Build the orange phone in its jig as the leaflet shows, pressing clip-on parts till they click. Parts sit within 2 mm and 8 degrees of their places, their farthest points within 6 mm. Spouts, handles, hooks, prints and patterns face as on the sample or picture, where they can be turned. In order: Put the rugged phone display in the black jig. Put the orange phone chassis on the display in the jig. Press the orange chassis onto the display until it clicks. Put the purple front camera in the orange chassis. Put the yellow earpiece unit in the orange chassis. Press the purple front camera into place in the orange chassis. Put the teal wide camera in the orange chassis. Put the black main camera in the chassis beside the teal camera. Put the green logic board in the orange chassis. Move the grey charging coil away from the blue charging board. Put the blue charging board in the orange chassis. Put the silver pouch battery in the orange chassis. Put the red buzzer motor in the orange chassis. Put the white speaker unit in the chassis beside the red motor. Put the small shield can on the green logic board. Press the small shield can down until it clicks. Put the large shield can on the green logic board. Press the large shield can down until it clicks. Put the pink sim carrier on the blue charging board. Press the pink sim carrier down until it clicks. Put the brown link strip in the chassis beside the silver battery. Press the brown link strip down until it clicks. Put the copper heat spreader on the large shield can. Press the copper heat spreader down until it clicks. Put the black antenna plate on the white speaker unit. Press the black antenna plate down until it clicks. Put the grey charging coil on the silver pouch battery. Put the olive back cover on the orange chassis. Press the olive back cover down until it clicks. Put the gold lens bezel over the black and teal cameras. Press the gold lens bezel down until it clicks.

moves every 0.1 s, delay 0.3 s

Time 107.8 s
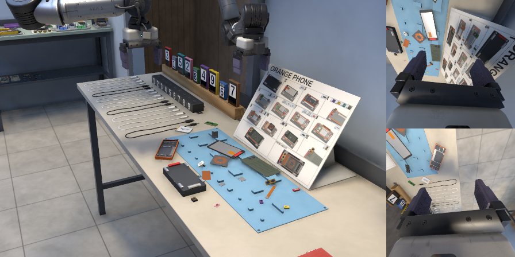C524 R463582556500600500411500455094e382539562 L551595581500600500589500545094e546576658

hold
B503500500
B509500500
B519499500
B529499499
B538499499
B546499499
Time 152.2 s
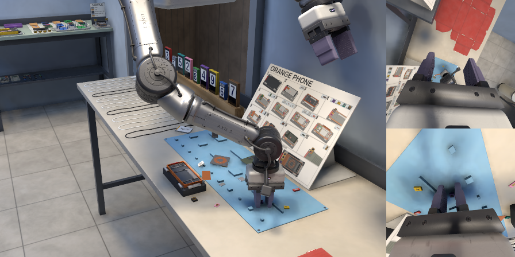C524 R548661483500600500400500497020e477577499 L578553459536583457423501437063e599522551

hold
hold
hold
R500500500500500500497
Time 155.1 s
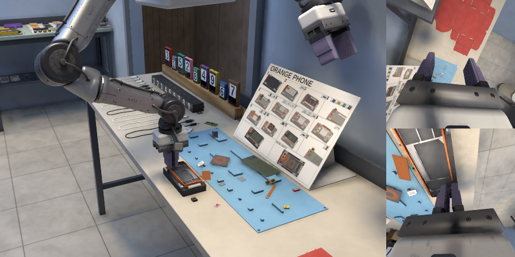C524 R485652524500600500410500457009e417567500 L578553459536583457423501437063e599522551

R500501500
hold
hold
hold
hold
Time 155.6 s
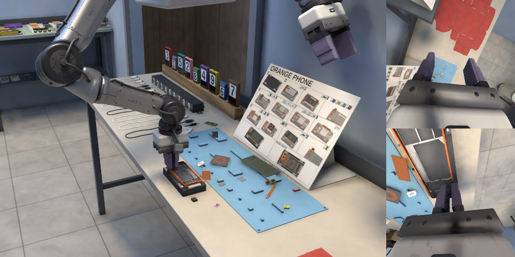C524 R485653524500600500410500457009e418567500 L578553459536583457423501437063e599522551

R500501500
R500503500
R500504500
Re502500497
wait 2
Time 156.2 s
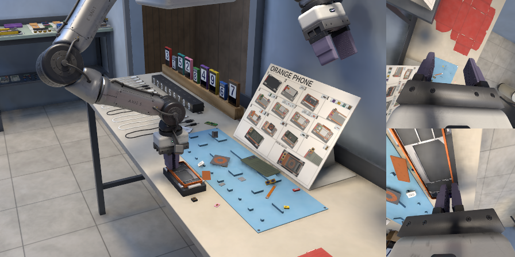C524 R485654524500600500410500457009e418567500 L578553459536583457423501437063e599522551

hold
hold
hold
hold
R500500500501500501500
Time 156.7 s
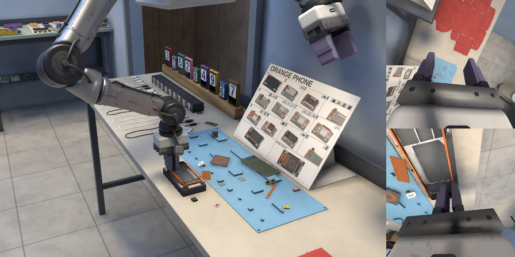C524 R485654524500600500410500457009e418567499 L578553459536583457423501437063e599522551

R499500501502500502500
R500500500
R500500500501500500504
hold
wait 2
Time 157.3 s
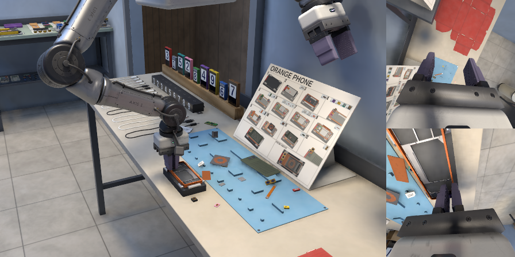C524 R485654524498600502410499457009e419567499 L578553459536583457423501437063e599522551

hold
R500498500
R500495500499500500500
R500491500499500499500
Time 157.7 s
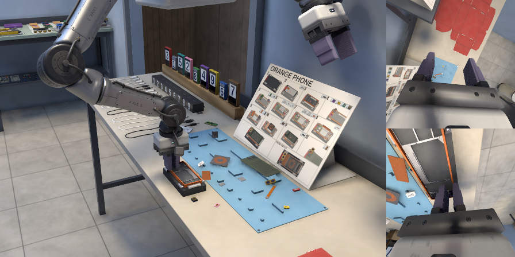C524 R485654524499600502410500457013e419567499 L578553459536583457423501437063e599522551

R500489500499500499500
R500491500499500499500
R500495500
hold
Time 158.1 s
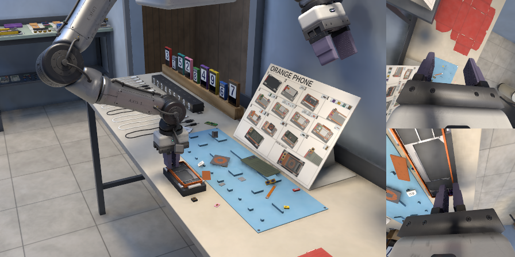C524 R485651524499600501410500457013e417566498 L578553459536583457423501437063e599522551

hold
hold
R502504501
R503508501500500500487
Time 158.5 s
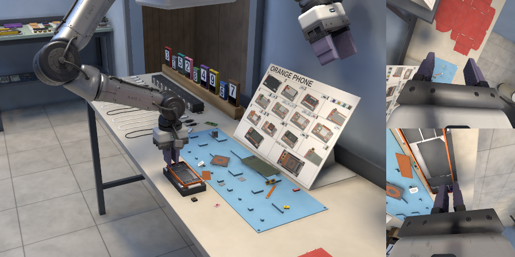C524 R485649524500600500410500457013e417565498 L578553459536583457423501437063e599522551

R503510502
R502508502
R501504501
hold
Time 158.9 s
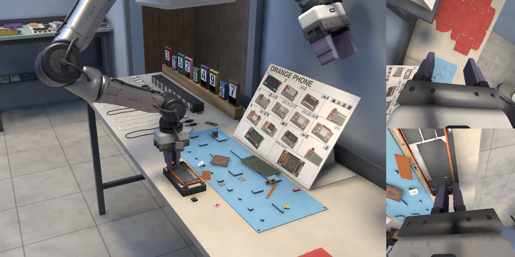C524 R486652525500600500410500457013e418567499 L578553459536583457423501437063e599522551

R500501499
R500502500
R500503500
R500503500
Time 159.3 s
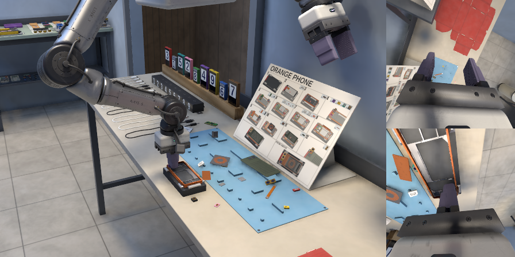C524 R486653525500600500410500457000e419567500 L578553459536583457423501437063e599522551

R500503500
R501502500
R502501501
hold
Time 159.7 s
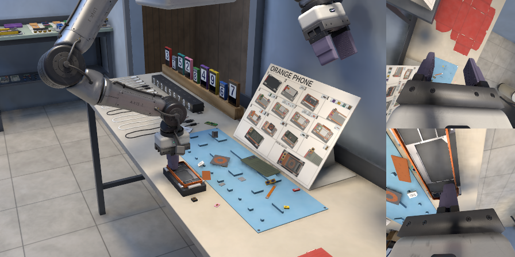C524 R486654525500600500410500457000e419568500 L578553459536583457423501437063e599522551

R503501501
hold
hold
R503497501
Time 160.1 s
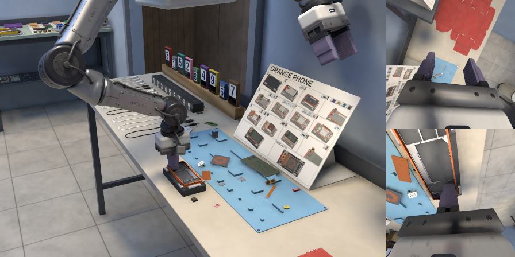C524 R486654525499600500410500457000e419568500 L577553459536583457423501437063e599522551

R503493500500500499524
R502490498
R501490497
R501496498
R501501499
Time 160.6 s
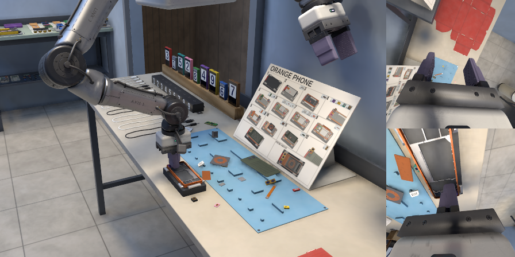C524 R487652525500600500410500457000e419567499 L578553459536583457423501437063e599522551

R500503499
hold
R500500500
hold
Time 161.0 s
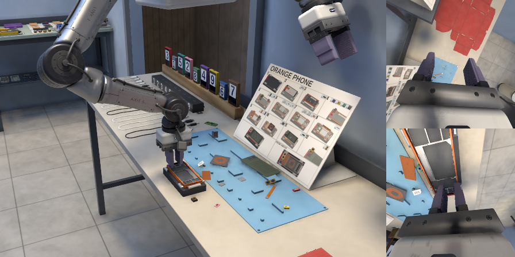C524 R487651524500600500410500457024e419567499 L578553459536583457423501437063e599522551

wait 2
R504499498500499500500
R512498494500496500495
R527497486500491500500e523503489
R542495478500485500500
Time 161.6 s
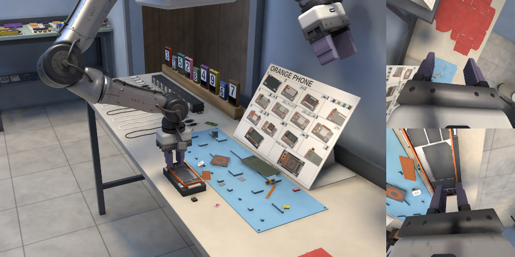C524 R488651524500600500410500457024e419567499 L578553459536583457423501437063e599522551

R554494472500481500500
R558496470500480500500
R559498470500479500500
R560499470500479500500e555499488
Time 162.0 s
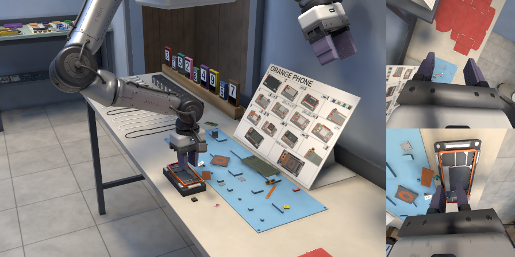C524 R503649515500600500420500440019e432569493 L578553459536583457423501437063e599522551

R560500469500479500500e556497490
R560501469499479499500e556496494
R559505470500479499500e558496499
R558509470500479500500
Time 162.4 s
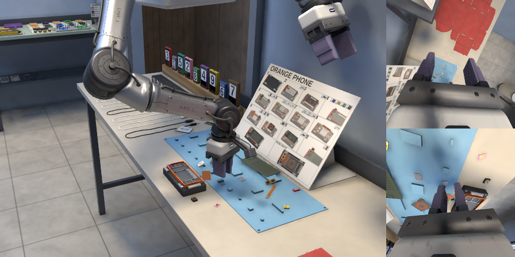C524 R532649499500600501446500416019e455569488 L578553459536583457423501437063e599522551

R558511470499479500500
R553511473499481500500
R543509478500484500500
R533507483500488500500
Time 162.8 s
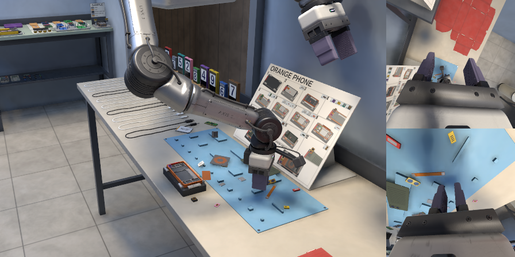C524 R553652487500600500470500405019e481567489 L578553459536583457423501437063e599522551

R519505489499493499500
R509503495499497499500
hold
R500501499
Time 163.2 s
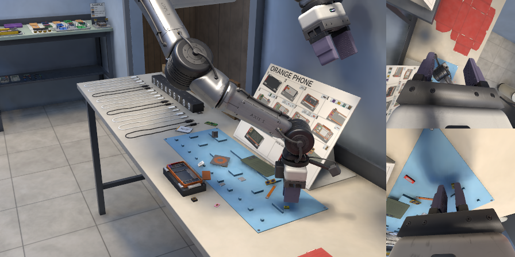C524 R568655479500600500488500401019e501565497 L578553459536583457423501437063e599522551

hold
hold
hold
hold
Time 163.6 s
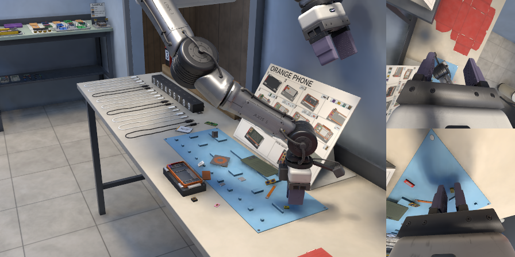C524 R569655479500600500489500401019e502565497 L578553459536583457423501437063e599522551

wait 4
R500500501500496500500
R499501501500492500500
R498502501500484500500
R498502502500476500500
R498502503500472500500
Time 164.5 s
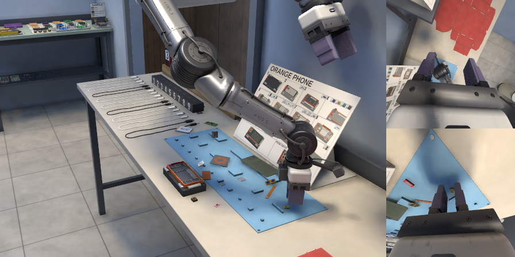C524 R568655479500600500494500400019e502565497 L578553459536583457423501437063e599522551

R498502502500471500500
R497503502500470500500
R497502502500470500500e500497497
R497502503500471500500
